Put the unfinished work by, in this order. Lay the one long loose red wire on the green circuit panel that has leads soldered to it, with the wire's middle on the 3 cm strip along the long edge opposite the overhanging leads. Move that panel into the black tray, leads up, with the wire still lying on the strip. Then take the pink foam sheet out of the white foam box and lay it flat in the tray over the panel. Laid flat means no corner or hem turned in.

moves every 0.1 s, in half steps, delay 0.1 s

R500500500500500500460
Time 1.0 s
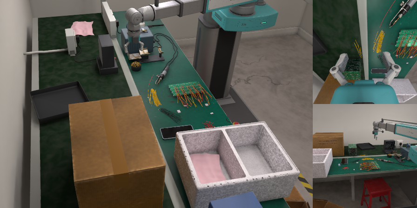C538 R480720633500600499596501528070e502671647

R502500501502504501460
R503500502502512501460
R505500503504524500460
R506500506509532501460
R506498506511542502461
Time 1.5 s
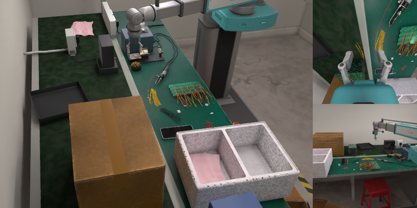C538 R481720634499600502599500515047e503671646

R510498506512550500500
R512498507513554498500
R510498506513556498500
R509496508514556497500
R511496509512556495500
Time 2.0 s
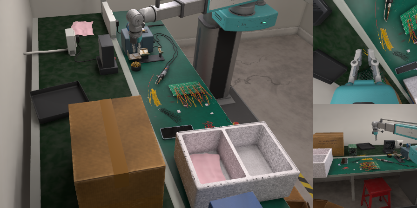C538 R484720635504599513595500467012e503671643

R509496508510558494500
R508494510511558493500
R508494510511556490500
R510494511509556489500
R510494511509556489500
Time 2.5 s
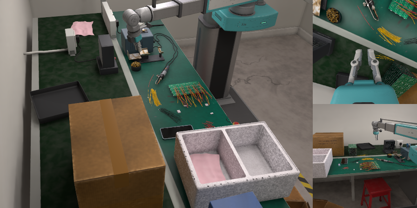C538 R486718638520597517564500424012e499671643

R510492511507556488500
R510492511504556489500
R510492511504556489500
R509492512503556488500
R509492512501558487500
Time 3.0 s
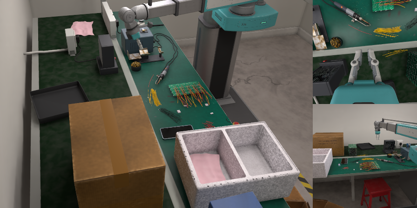C538 R489716641537593506517500401012e493671649

R510490511501558487500
R510490511498556487500
R512490512498556487500
R512490514495556488500
R512488512494556490500
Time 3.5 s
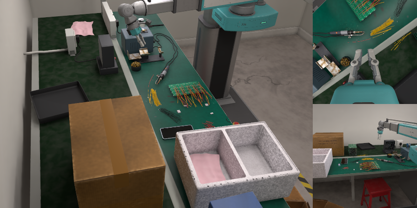C538 R492714644545587483464500407012e492671662

R512488512493556489500
R513488513493556489500
R512488514492558490500
R513486513491556492500
R514486511490556494500
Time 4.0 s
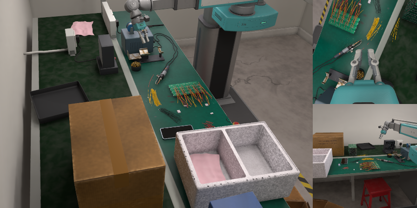C538 R495711648536581454421500439012e500671678

R514486511489556496500
R516486512488556497500
R516486512488556497500
R515484509488556497500
R514486508488552500500
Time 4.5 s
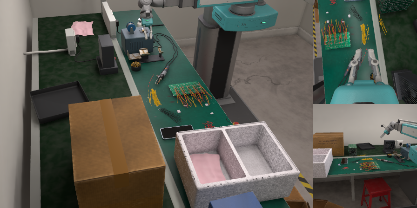C538 R499707651509573432401500487012e517671691

R512488507490544501500
R510490506492534502500
R507492504495524501500
R503496502497514501500
hold
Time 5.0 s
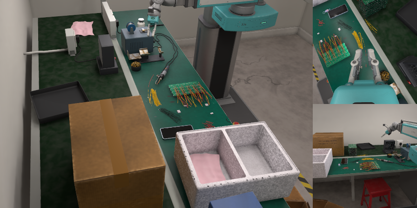C538 R502704653485567428402500521012e533671696

R500498500500502500500
hold
hold
R500502500
R500510500e500510500
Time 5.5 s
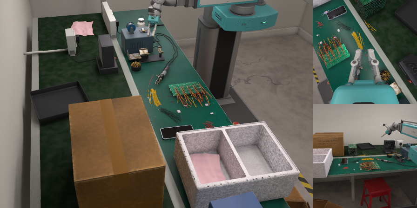C538 R502704653483567428403500522012e534671696

R500518500e500520500
R500528500e500530500
R500536500e500536500
R500546500e499542497
R500552500e499544497
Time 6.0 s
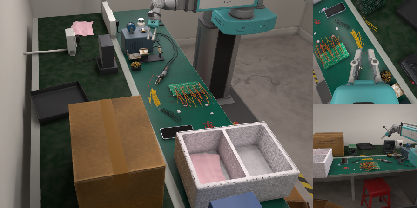C538 R502711653484567428403500522012e534677696

R501556498e499544495
R501552498497500501500e499544497
R500550500e500544500
R499552502e498544499
R500552500e498544499
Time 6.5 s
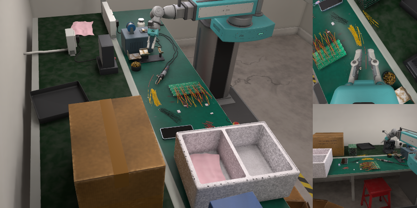C538 R502724653484568429403500522012e534689695

R500552500e500544500
R500552500e500544500
R500550500e500544500
R500550500e500544500
R500550500e500544500
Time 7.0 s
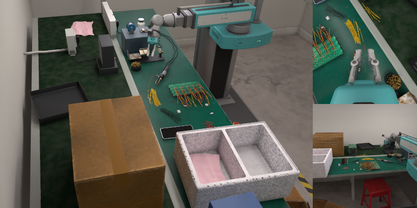C538 R502736653484568429403500522012e534702695

R500554500e499544497
R500552500e499544497
R500550500e500544500
R500550500e500544500
R500550500e500544500
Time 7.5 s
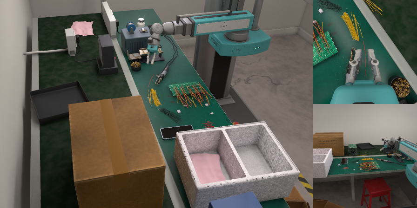C538 R502749653484568429403500522012e534714695

R500552500e500544500
R500550500e500544500
R500552500e501544498
R500550500e500544500
R500544500e501544503
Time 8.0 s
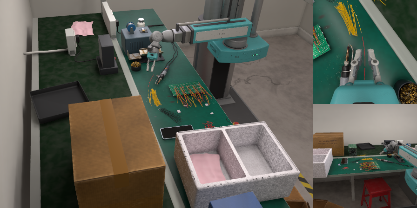C538 R502762653484568429403500522012e534727695

R500534500e502538504
R500522500e501524503
R500510500e500510500
hold
hold
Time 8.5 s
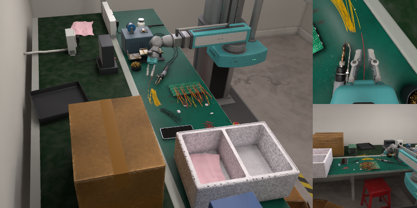C538 R502768653483567427403500522012e534735696

hold
R500504500
R500516500e500518500
R500528500e500528500
R500530500e500530500
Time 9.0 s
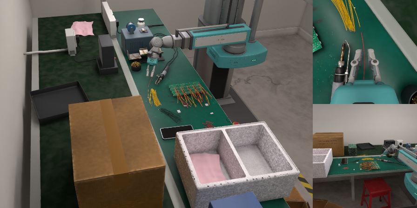C538 R502770653483567428403500522012e534737696

R500518500e500518500
hold
hold
R504502500503500499500
R508506502505498499500
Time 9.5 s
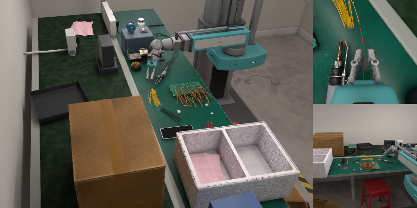C538 R502774653483567428403500522012e534741696

hold
hold
hold
hold
R499500502
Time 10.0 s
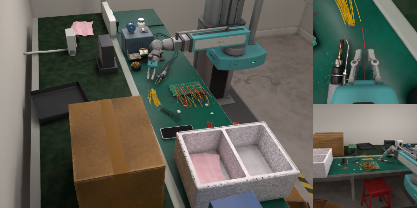C538 R503774653484569429402500521012e534741696

hold
R500500500502500501500
hold
R500502500
hold
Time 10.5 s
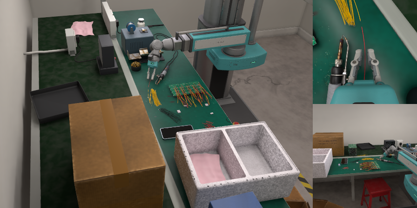C538 R502775653484569429402500521012e534741695

hold
R500500500501500498500
hold
R500500500
R500500500
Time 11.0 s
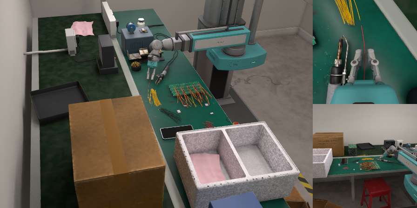C538 R502775653485570430402500521012e534741695

R500502500502500501500
hold
hold
hold
R500500500501500498500
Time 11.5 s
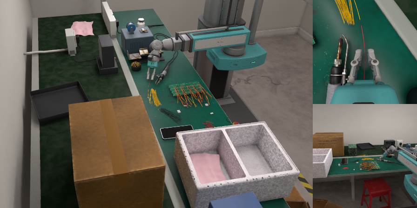C538 R502775653484570430402500521012e534741695

R500502500
hold
R501500498502500501500
hold
R500500500
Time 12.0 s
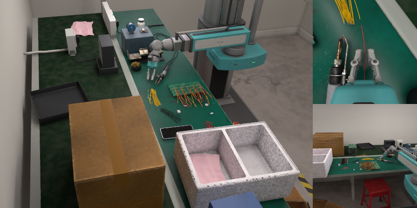C538 R502775653485571431402500521012e534741695

hold
R500502500
hold
R500500500503500499500
R500500500
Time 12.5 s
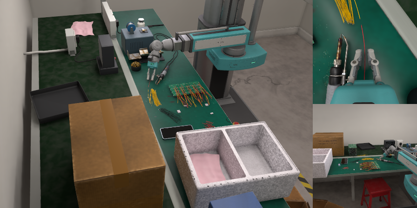C538 R502776653485571431402500521012e534741695

hold
R500502500
hold
hold
R500500500
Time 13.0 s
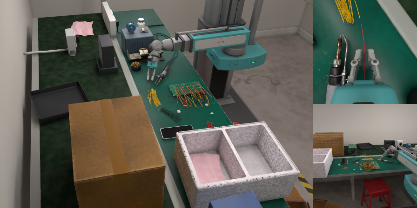C538 R502776653485572432402500521012e534741694

R500502500503500499500
hold
hold
hold
R500500500
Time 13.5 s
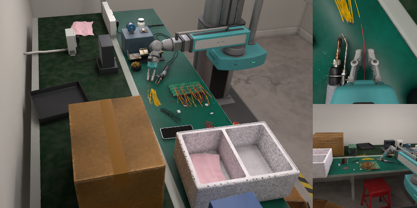C538 R502776653485573433402500521012e534741694

hold
hold
R500502500
R500502500503500499500
hold
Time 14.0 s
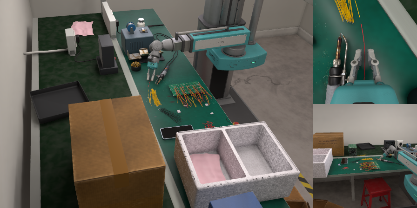C538 R502776653485573433402500521012e534741694

hold
hold
R500502500500500500494
R500502500500500500494
R500502500501500498494
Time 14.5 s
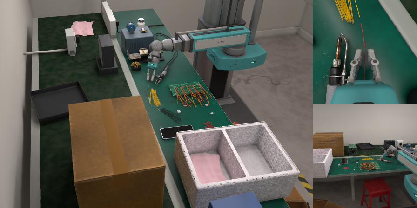C538 R502776653485573433402500521012e534741694

R500502500501500498495
R503502499500500500495
hold
hold
hold
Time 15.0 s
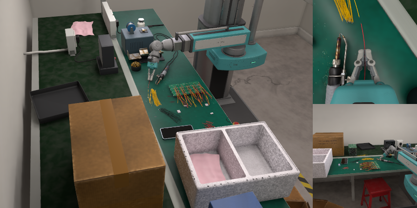C538 R502776653485573433402499522000e534741694

hold
hold
R501496498e499494497
R501484498e499480497
R501466498e498468499
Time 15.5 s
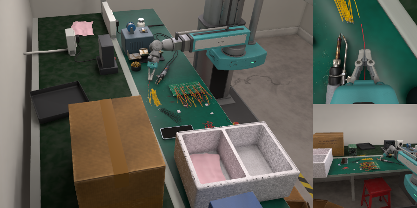C538 R502776653485573433402500522000e534741694

R500452500e499458502
R500502500e499490495
Re500522500
hold
hold
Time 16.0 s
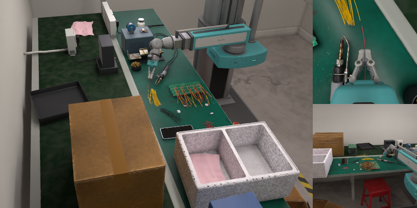C538 R502773653485573434402500522000e534737693

hold
R500486500489500503512
R501476503482500503500
R501482503485500502500
hold
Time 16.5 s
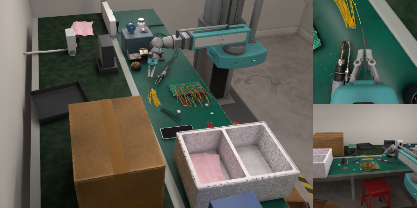C538 R503770654484567428402500522006e534738696

hold
R500500500
hold
hold
R500504500
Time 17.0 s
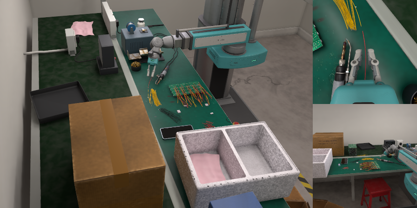C538 R502770653484566427402500522012e535738697

R500516500e500516500
R500526500e500526500
R500526500e500526500
R500514500
hold
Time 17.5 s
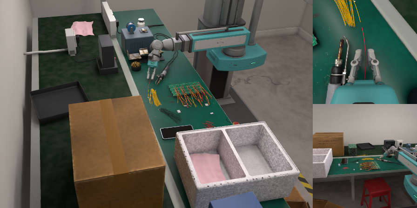C538 R502775653484566427402500522012e535742697

hold
hold
R498506499505500499500
R498512496508500498500
hold
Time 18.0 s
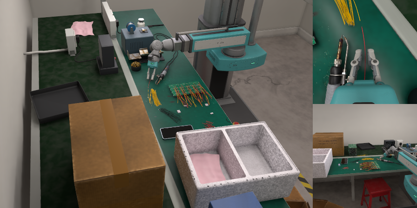C538 R502775653484568428402500522012e534742696

hold
R500502500500500500500
R500502500
hold
hold
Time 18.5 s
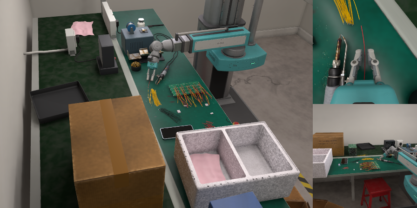C538 R502776653484569429402500522012e534743695

hold
R499500502
hold
R502500501503500499500
hold
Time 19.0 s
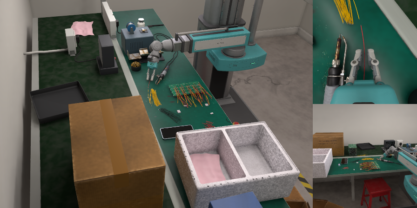C538 R502776653484569429402500522012e534743695

R500500500
R500502500
R500502500
hold
R500502500
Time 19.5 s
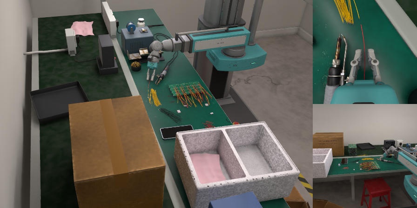C538 R502776653484570430402500522012e534742695

R500502500503500499500
hold
R500504500
hold
hold
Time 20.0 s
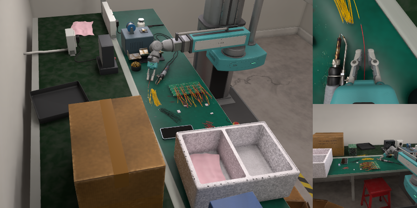C538 R502776653484570430402500522012e534742695

R498500499500500500500
R500502500
hold
hold
hold
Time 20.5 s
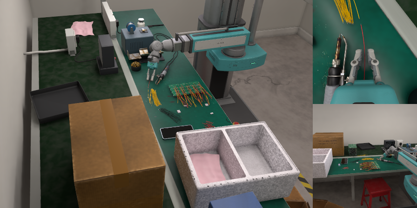C538 R502776653484570430402500522012e534742695

hold
R500502500501500498488
hold
R500504500503500499500
hold
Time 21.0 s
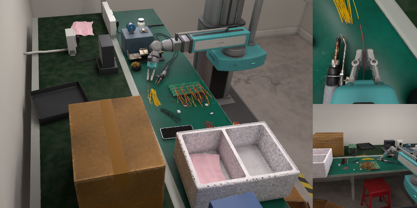C538 R502776653484570430402500522007e534742695

hold
R499502497500500500500
hold
hold
hold
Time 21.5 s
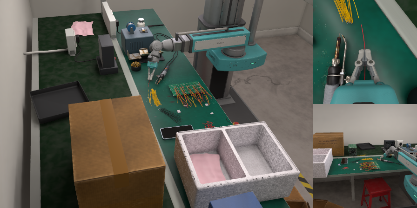C538 R502776654484569430402499522000e534742696

hold
R499498497498500499510
R499496497496500500506
R498492499495498501500
R501492503495498501500
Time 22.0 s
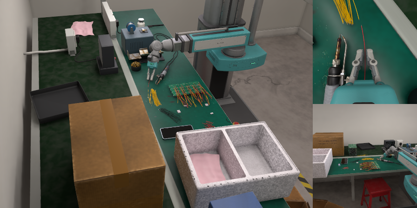C538 R502776653484568429402500522011e534743696

R502490501493500500500
R502490501493502500500
hold
hold
hold
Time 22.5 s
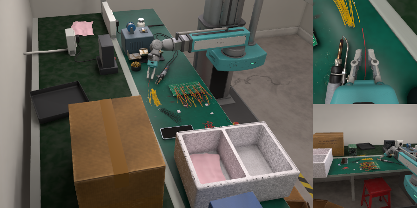C538 R502774654483564425402500522012e534742698

R500502500
R500506500
R500508500
hold
hold
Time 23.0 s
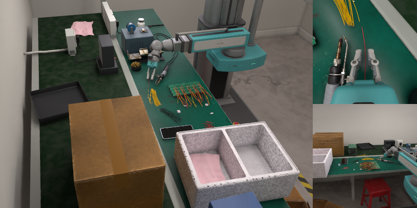C538 R502775654483565425402500522012e534744698

R500500500
R498502496502498501500
R497504493
R499504495503500499500
R499502497503500499500
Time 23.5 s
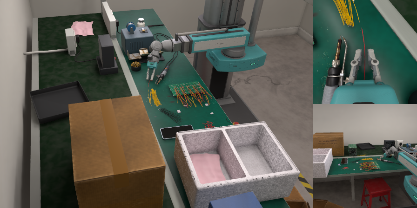C538 R502776653484565426402500521012e534744697

R499502497503500499500
hold
R500502500502500501500
hold
R500502500501500498500
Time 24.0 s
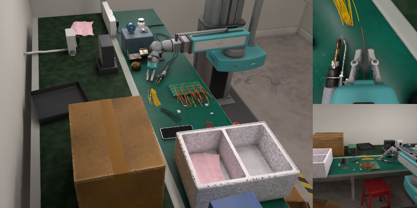C538 R502776653484567427402499521012e534744696

R500502500501500498500
R500502500
R500502500502500501500
R500504500503500499500
hold
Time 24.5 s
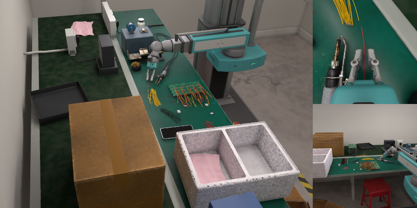C538 R502776653484567428402499521012e533744696

R500504500503500499500
R500506500
hold
hold
hold
